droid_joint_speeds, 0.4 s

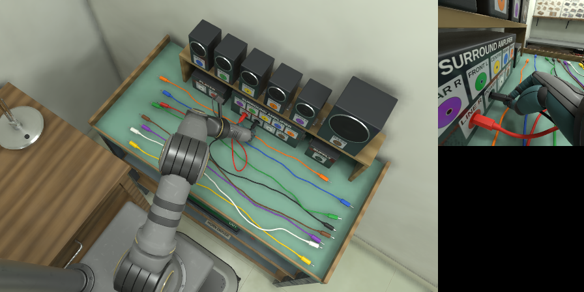R joints -9 52 15 97 90 -62 13, 571 35 25, 65 -8 -76, -5 -100 6, 0, tips 7 44 100, 14 42 104, 5 38 53. Torso joints 589. Base. Camera 111 -148 1062, 32 21 -92, 56 -83 0

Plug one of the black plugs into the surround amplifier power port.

[0.00, -0.03, 0.00, 0.09, -0.02, 0.00, 0.06, 1.00, 0.000, 0.000, 0.000, 0.000, 0.000, 0.000, 0.000, 0.000, 0.000, 0.000, 0.000, 0.000, 0.000]
